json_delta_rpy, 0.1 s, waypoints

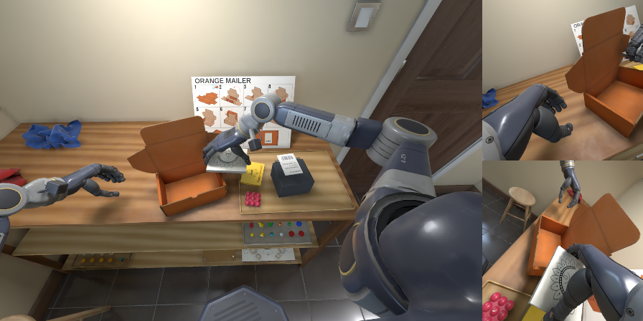R 506 -134 930, 0 -1 -100, 41 91 -1, 96, tips 15 -24 117, 21 117 118, 4 117 119, -12 116 116, -28 109 99. L 550 214 918, 1 -44 -90, -93 33 -17, 33, tips 15 -23 124, 21 -70 125, 4 -70 126, -12 -71 122, -27 -73 109. Base. Head -21 49. Camera 107 -28 1413, 61 -24 -75, -36 -93 0

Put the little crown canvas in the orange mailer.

{"right": {"position": {"x": 8.1, "y": 104.1, "z": 0.0}, "rotation": {"roll": 0.3, "pitch": -0.6, "yaw": 19.8}, "thumb": {"thumb_x": -3.1, "thumb_y": 9.0, "thumb_z": 3.1}, "index": {"index_x": -0.3, "index_y": -13.8, "index_z": 5.2}, "middle": {"middle_x": 0.2, "middle_y": -7.0, "middle_z": 1.9}, "ring": {"ring_x": 0.3, "ring_y": -7.2, "ring_z": 2.6}, "little": {"little_x": -0.2, "little_y": 0.8, "little_z": -0.9}}, "left": {"grip": 0.33, "thumb": {"thumb_x": 0.1, "thumb_y": 0.1, "thumb_z": 0.0}, "index": {"index_x": 0.0, "index_y": 0.1, "index_z": 0.0}, "middle": {"middle_x": 0.0, "middle_y": -0.1, "middle_z": 0.0}, "ring": {"ring_x": 0.0, "ring_y": -0.1, "ring_z": 0.0}, "little": {"little_x": 0.7, "little_y": 0.6, "little_z": 0.0}}, "base": {"forward": 0.2, "left": -0.8, "turn_left": 0.0}, "head": {"pan": 0.6, "tilt": 0.0}}
